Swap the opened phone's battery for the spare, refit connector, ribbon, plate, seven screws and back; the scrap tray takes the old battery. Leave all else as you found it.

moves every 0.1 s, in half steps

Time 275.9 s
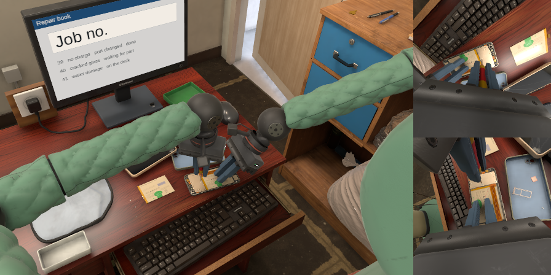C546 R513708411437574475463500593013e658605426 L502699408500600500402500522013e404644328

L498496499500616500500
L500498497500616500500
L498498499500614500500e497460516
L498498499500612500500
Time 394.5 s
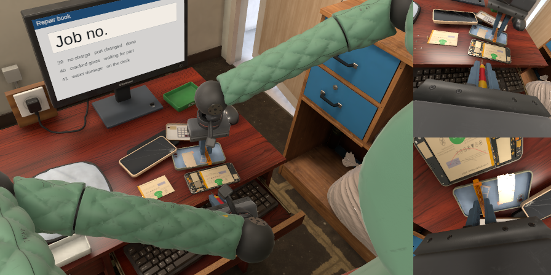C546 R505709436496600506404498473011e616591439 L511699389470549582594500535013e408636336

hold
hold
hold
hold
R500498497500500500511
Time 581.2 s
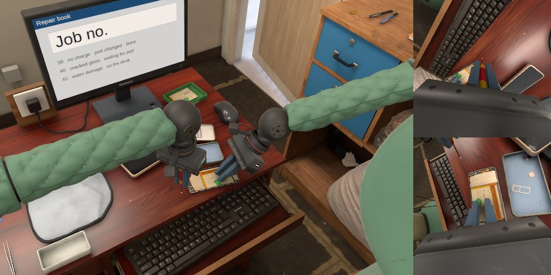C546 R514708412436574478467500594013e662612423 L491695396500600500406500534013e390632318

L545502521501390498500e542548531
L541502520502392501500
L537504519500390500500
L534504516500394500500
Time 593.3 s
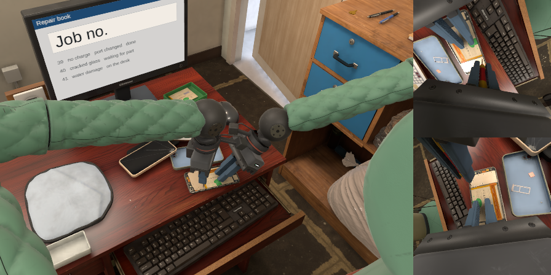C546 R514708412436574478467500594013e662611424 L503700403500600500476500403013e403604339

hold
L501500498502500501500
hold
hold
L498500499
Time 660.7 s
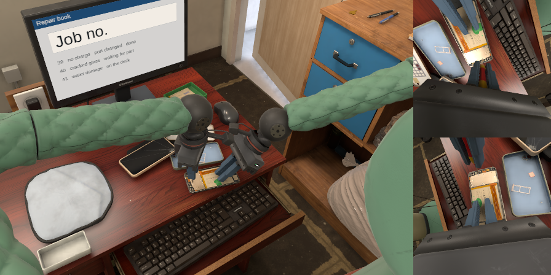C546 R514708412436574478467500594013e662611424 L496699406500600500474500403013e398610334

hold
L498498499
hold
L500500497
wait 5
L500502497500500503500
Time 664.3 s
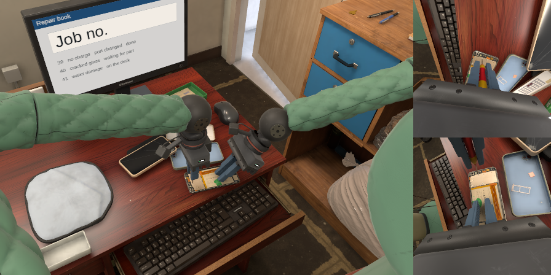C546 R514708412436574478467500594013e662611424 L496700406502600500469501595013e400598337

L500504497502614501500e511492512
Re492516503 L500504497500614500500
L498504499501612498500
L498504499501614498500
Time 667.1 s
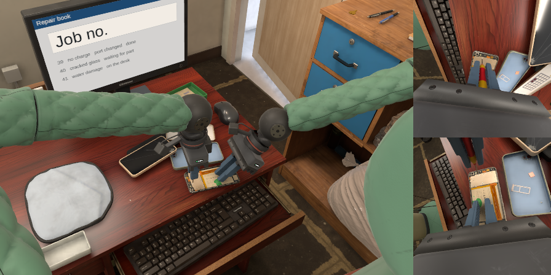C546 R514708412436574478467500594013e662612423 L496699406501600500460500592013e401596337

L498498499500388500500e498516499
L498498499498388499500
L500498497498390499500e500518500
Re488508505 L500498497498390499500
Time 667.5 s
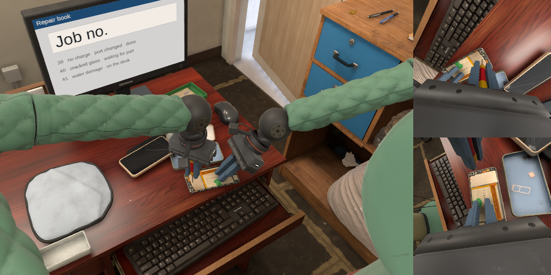C546 R514708412436574478467500594013e662612423 L496699406501600501406501533013e400599337

L501496498500390500500
L498496499499388502500
L498500496497386500500
L498498499500386500500e501528498
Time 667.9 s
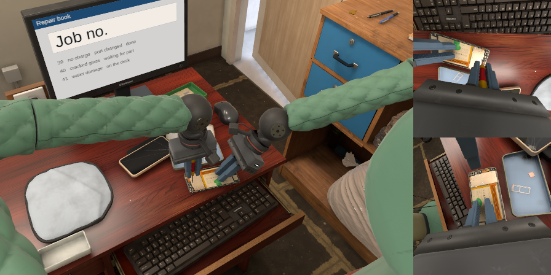C546 R514708412436574478467500594013e662612423 L496699406501600500412501453013e399603336

L500498497500386500500e503524500
L500498497500388500500
L500500497500390500500e503528500
L500498497500426500500
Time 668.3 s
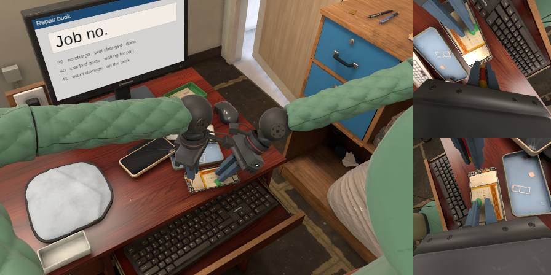C546 R514708412436574478467500594013e662611423 L496699406500600500463500407013e399607335

L498498499
L500500497
hold
L500500497500500503500
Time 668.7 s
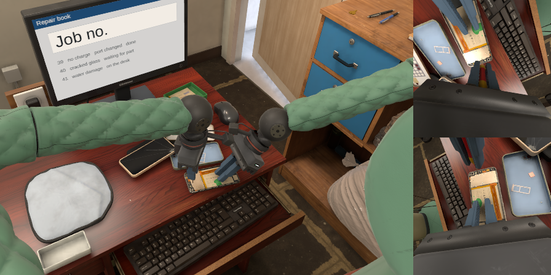C546 R514708412436574478467500594013e662611423 L496700406500600500475500403013e398608335

hold
hold
L498500499
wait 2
L498502499500544500500e505494507
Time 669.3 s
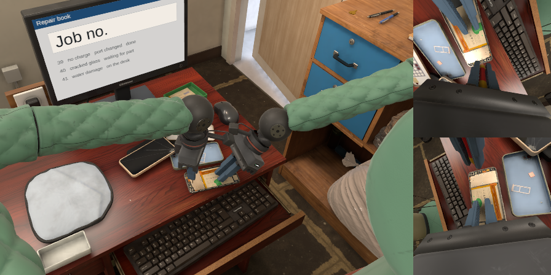C546 R514708412436574478467500594013e662611423 L496700406499600500475500403013e399608335

L498504499501590498500
L498504499501612498500e506488508
L500504497502616501500
L501504498502614501500e509486511
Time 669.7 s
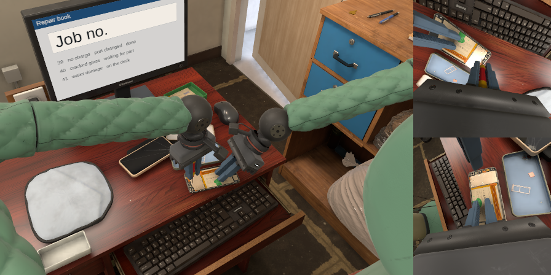C546 R514708412436574478467500594013e662612423 L496700406500600500418500443013e399604336

L501504498500616500500
L500504497500612500500e511496509
L500504497503614500500
L500504497501614498500e508492509
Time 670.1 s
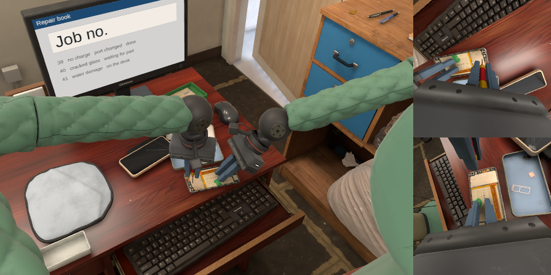C546 R514708412436574478467500594013e661611424 L496700406501600500403500523013e400600337

L500504497500614500500
L501504498502616501500e511494509
L500504497503612500500
L500504497501614498500e509494511
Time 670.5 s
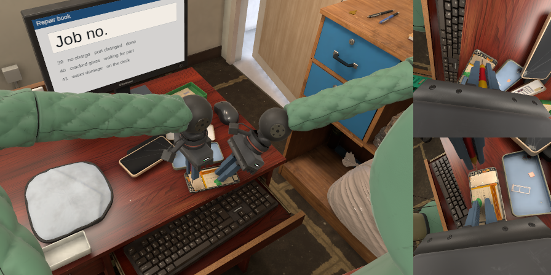C546 R514708412436574478467500594013e661611424 L496700406501600500451500587013e401597338

L500504497500610500500
L500504497502612501500e511500509
L500504497501614498500
L500504497501612498500e509496508
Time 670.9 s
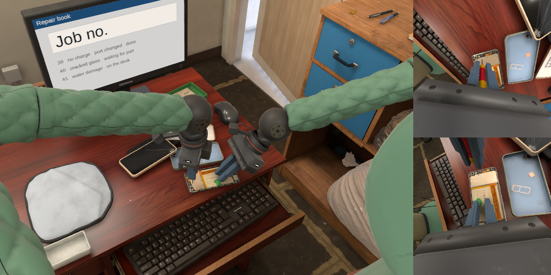C546 R514708412436574478467500594013e662612423 L496700406501600500520500598013e401595338

L500504497503612500500
L500504497502612501500
L500504497500612500500e512502510
Re488506505 L498504499500614500500
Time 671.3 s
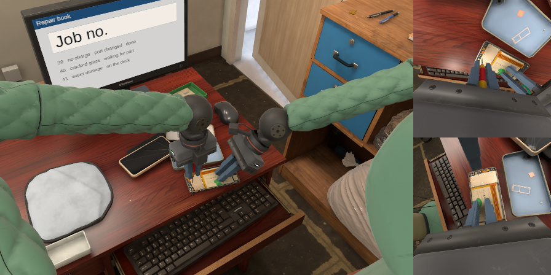C546 R514708412436574478467500594013e662612423 L496700406501600499590500543013e403592339

L500504497501612498500
L500504497501608498500
L500504497501574498500
L500504497500530500500
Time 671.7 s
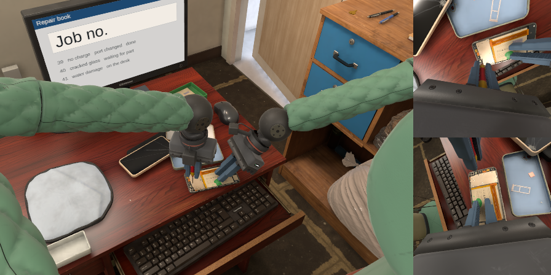C546 R514708412436574478467500594013e662611423 L496700406500600499597499474013e403591340

hold
hold
L500498497
L500494497501492498500
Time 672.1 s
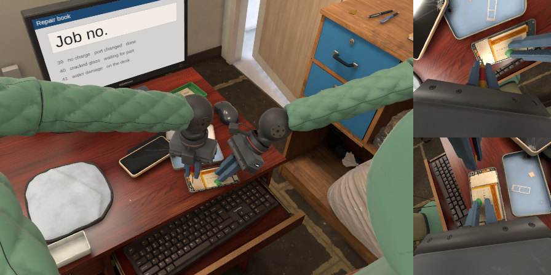C546 R514708412436574478467500594013e662611423 L496700406500600499596500472013e403591340

L500494497500454500500e505502504
L500494497500412500500
L501494498500390500500e502512501
Re488508505 L500496497500390500500
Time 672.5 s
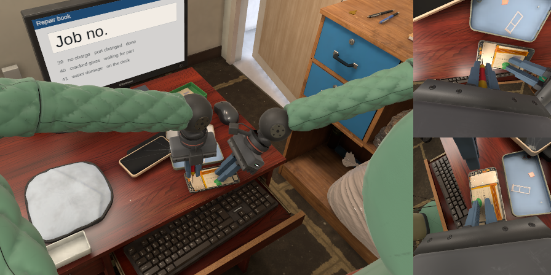C546 R514708412436574478467500594013e662612423 L496699406501600499594499533013e403591339

L500496497500386500500
L500496497500386500500
L500500497500386500500e500522503
L500498500500386500500e502516504
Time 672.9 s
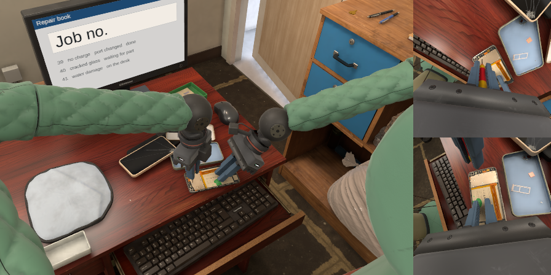C546 R514708412436574478467500594013e662611423 L496699406501600500539500592013e402593338

L501498498498390499500e502516504
L500500497498390499500
L498496499500386500500e500516500
L500498497499388502500
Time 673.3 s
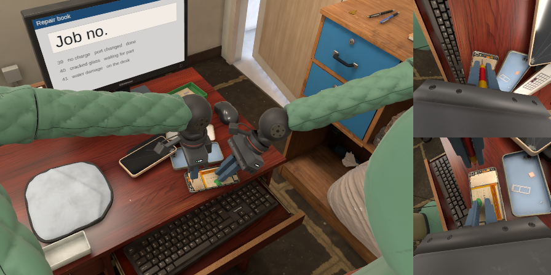C546 R514708412436574478467500594013e662611423 L496699406501600500461500592013e401595338

L500496497497388500500e503518503
L498498499498386499500
L498498499500386500500e500514500
L500498497500386500500
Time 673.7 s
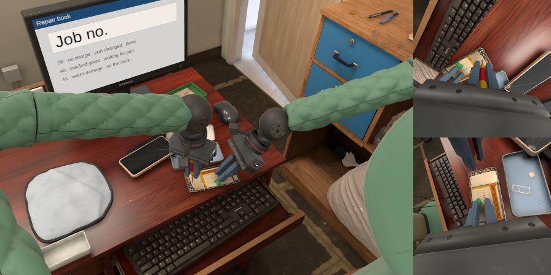C546 R514708412436574478467500594013e662612423 L496699407501600500410501543013e400598337

L500496497500386500500
L498498496500388500500e498520499
Re488508505 L498498499500386500500
L501496498498388499500
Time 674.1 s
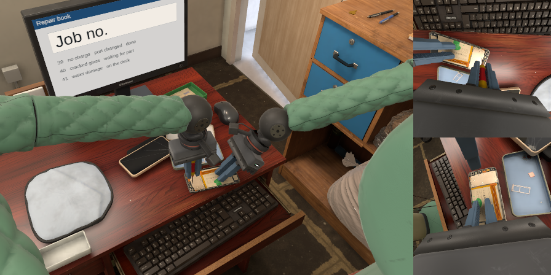C546 R514708412436574478467500594013e663612423 L496699407501600501412501453013e400600337

L501494498498388499500
L498502496497388500500
L497498497499394502500e504528501
L498500499502430501500
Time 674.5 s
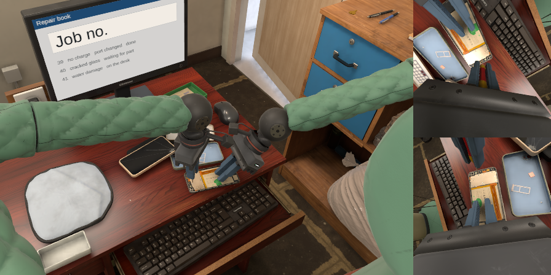C546 R514708412436574478467500594013e662611423 L496699407500600500469500405013e399605335

L500500497502470501500
L501502496
hold
L500500497
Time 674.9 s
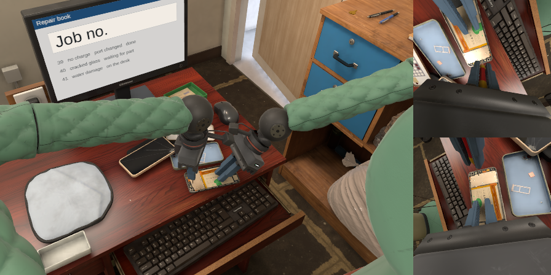C546 R514708412436574478467500594013e662611423 L496700406500600500475500403013e399605335

L498500499
hold
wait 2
L501502498500546500500e508492509
L501504498500592500500
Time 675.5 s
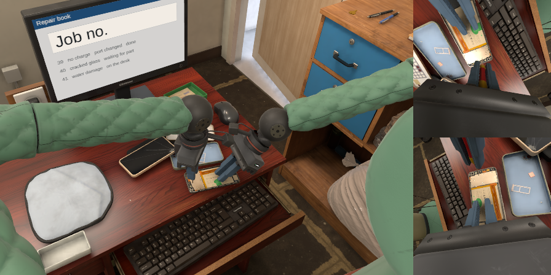C546 R514708412436574478467500594013e662611423 L496700406500600500472500404013e399604336

L501504498500610500500
L500504497501612498500e508494507
L500504497501614498500
L500504497501614498500e508490509
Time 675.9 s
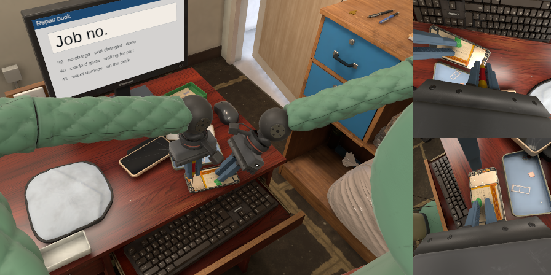C546 R514708412436574478467500594013e661610424 L496700406500600500412500453013e400601337

L500504497500612500500
L501504498502616501500e511494509
L500504497502614501500
L498504499501612498500e508494509
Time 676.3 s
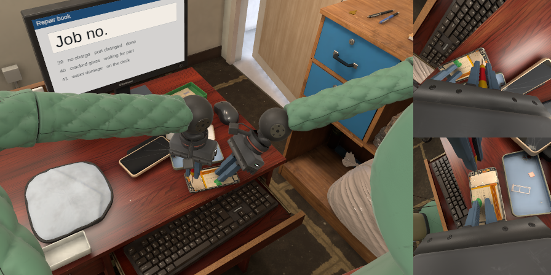C546 R514708412436574478467500594013e661610424 L496700406500600500406500533013e401597338

L498504499501612498500
L500504497500612500500e508496509
L500504497502614501500
L500504497502612501500e508498509
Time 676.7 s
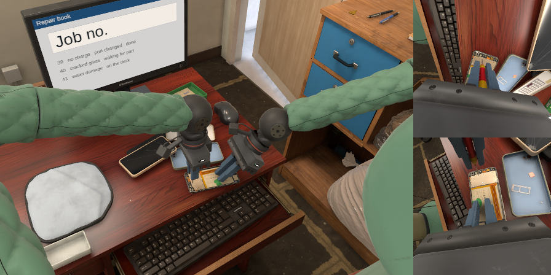C546 R514708412436574478467500594013e662612423 L496700406501600500469501595013e402595339

L498504499501614498500
L498504499501612498500e511502509
L498504499501612498500
L498504499503612500500e512500510
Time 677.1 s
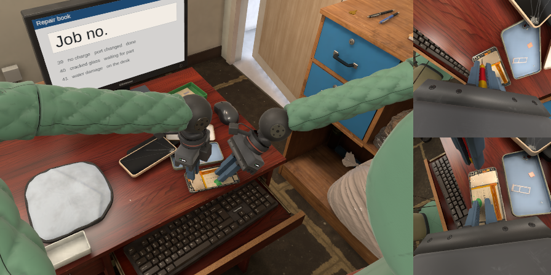C546 R514708412436574478467500594013e662611423 L496700406501600499549500587013e402593339

L498504499503614500500
L498504499503614500500e512500510
L498504499502612501500
L498504499502612501500e511500509
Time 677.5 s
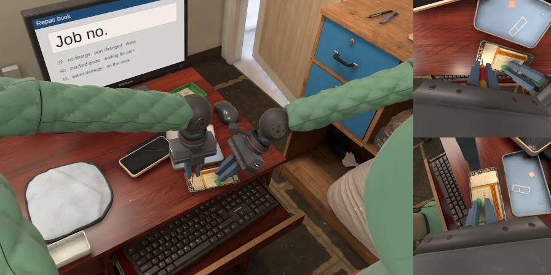C546 R514708412436574478467500594013e662612423 L496700406500600499597500524013e403591340

Re486500507 L498504499501608498500
L498504499501574498500
hold
hold
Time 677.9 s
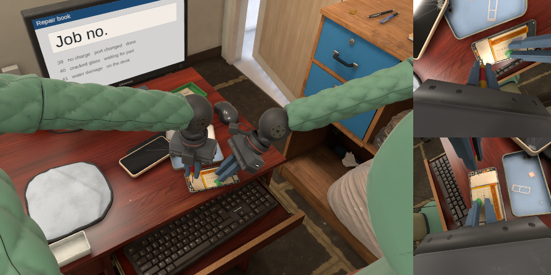C546 R514708412436574478467500594013e662611424 L496700406500600499596499472013e404589340

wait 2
L500498497
L500494497500492500500
L498494499500454500500
L500494500500414500500e502512501
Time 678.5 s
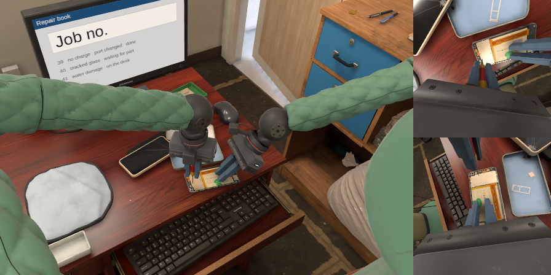C546 R514708412436574478467500594013e662611424 L496700406500600499599500485013e403590340

L500496497500394500500
L500496497500388500500e500514503
L500494497500386500500
L500498497500386500500e505516504
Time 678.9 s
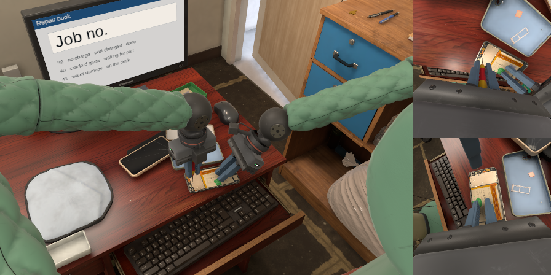C546 R514708412436574478467500594013e661610424 L496699407501600499586500551013e402591339

L500502497499386502500
L500496500499386502500e502514504
Re485504505 L501494498500388500500
L500498497500388500500e503516503
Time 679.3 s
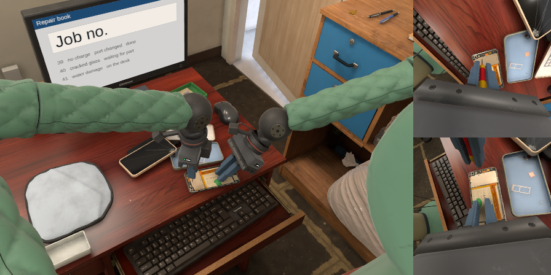C546 R514708412436574478467500594013e662611424 L496699407501600500511500599013e402592339

L500502497500386500500
L500494500500388500500e500514503
L500498497500388500500
L498498496500390500500e502516501
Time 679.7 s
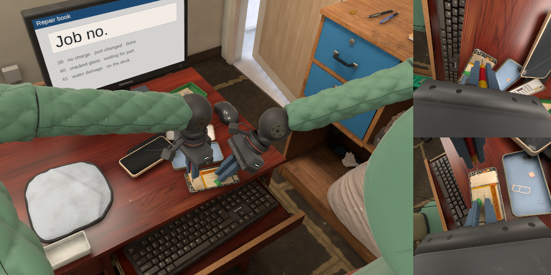C546 R514708412436574478467500594013e662611423 L496699407501600500435500576013e401595338

L498500496498386499500
L498496499500386500500e502516501
L498498499500388500500
L501496498500390500500e502516501
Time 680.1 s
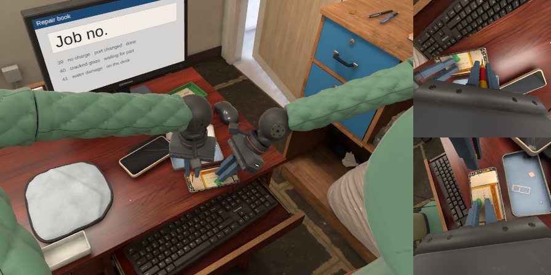C546 R514708412436574478467500594013e662612423 L496699407501600501400501502013e400597337

L500498497498388499500
L500498497498388499500e502518501
L498498496498386499500
L500496497499388502500
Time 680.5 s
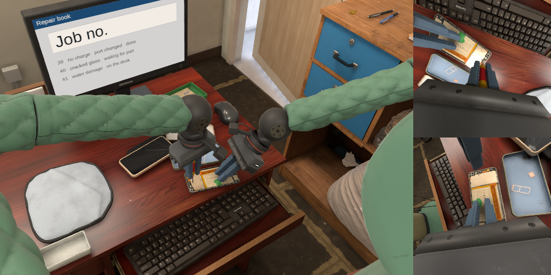C546 R514708412436574478467500594013e662612423 L496699407501600500430501429013e400600336

L500498497499392502500e504522501
L500500497500428500500
hold
L500504497502496501500
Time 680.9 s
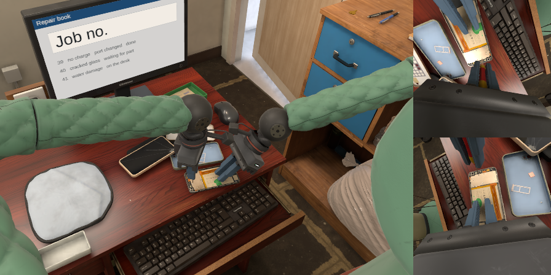C546 R514708412436574478467500594013e662611424 L496700406501600500475500403013e399603336

hold
L501500498499500502500
hold
hold
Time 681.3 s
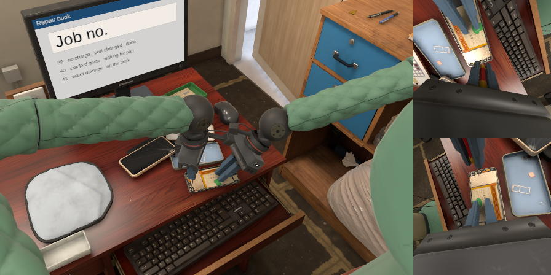C546 R514708412436574478467500594013e662611424 L496700406499600499475499403013e400603337

hold
hold
L498502499501546498500
L498504499501592498500e509498508
L498504499501610498500
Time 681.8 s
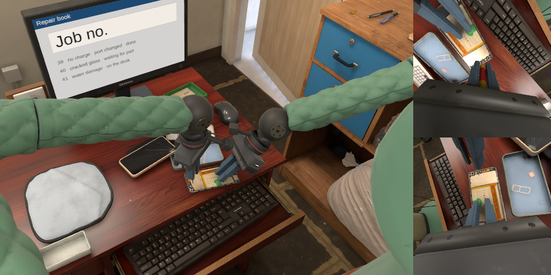C546 R514708412436574478467500594013e661610424 L496700406500600500446500416013e400602337

L501504498500612500500e509488511
L501504498500612500500
L501504498503612500500e509492508
Re489510504 L498504499501614498500
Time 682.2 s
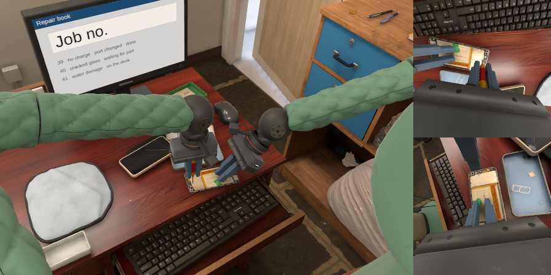C546 R514708412436574478467500594013e661610424 L496700407500600500402500481013e401598338

L498504499501614498500e506494508
Re492516503 L500504497501614498500
L500504497501614498500
L500504497500612500500
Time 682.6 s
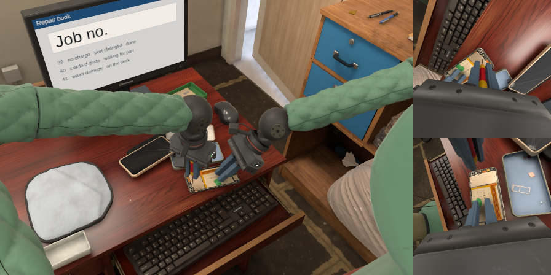C546 R514708412436574478467500594013e662611423 L496700407501600500420501561013e402594339

L500504497502610501500e508500509
L500504497503614500500
L498504499501614498500e509502508
L498504499500612500500
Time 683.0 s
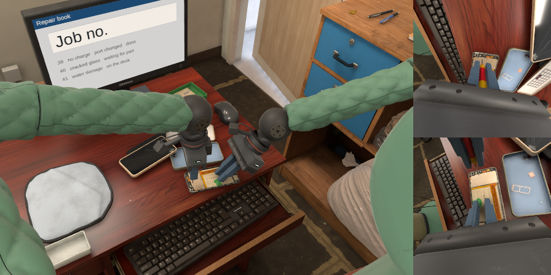C546 R514708412436574478467500594013e662611423 L496700407501600500489501599013e402593339

L498504499502614501500e509500511
L498504499503612500500e511496509
L498504499501614498500
L498504499501614498500e508502507
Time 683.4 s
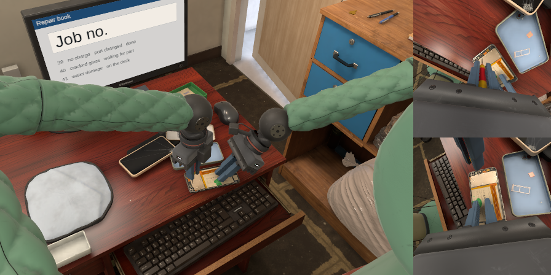C546 R514708412436574478467500594013e662611423 L496700406501600498566501575013e403590340

L498504499503612500500
L498504499503612500500e508502507
L498504499503614500500
L498504499501608498500e509504508
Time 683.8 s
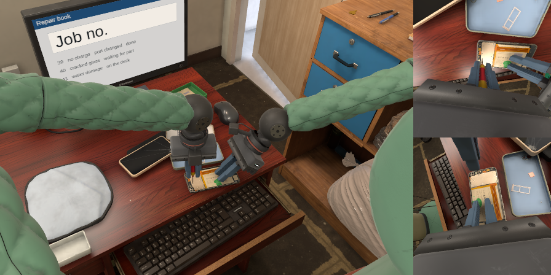C546 R514708412436574478467500594013e662611423 L496700406500600499600500503013e404589341

L498504499501572498500
L498504499501530498500
hold
hold
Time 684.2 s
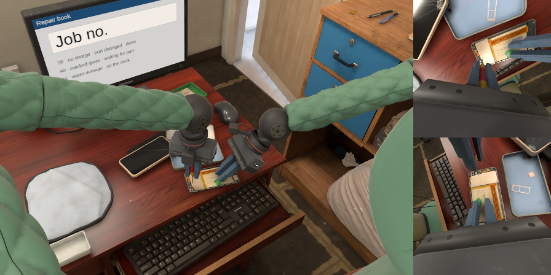C546 R514708412436574478467500594013e662611423 L496700406500600499596499471013e404588341

L500498497
L500494497502492501500
L498494499500454500500
L498494499500412500500e500510503
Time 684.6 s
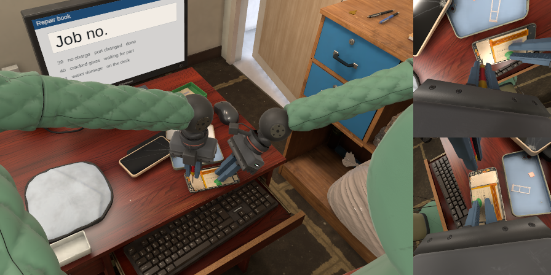C546 R514708412436574478467500594013e662611423 L496700407500600499597500477013e404588341

L500496497500392500500
L501496498500388500500e503510503
L500500497500388500500
L498494499500388500500e502512501
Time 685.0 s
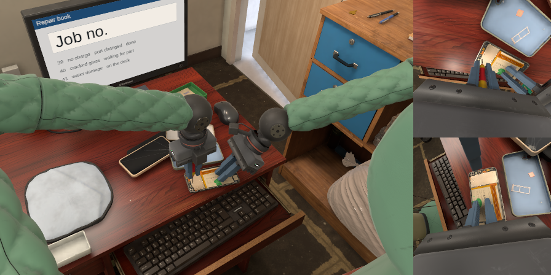C546 R514708412436574478467500594013e662612423 L496700407501600499580500559013e403589340

L500494497500386500500
L501498496499388502500e502518504
L500500497499388502500e502520504
L500498500500388500500e502516504
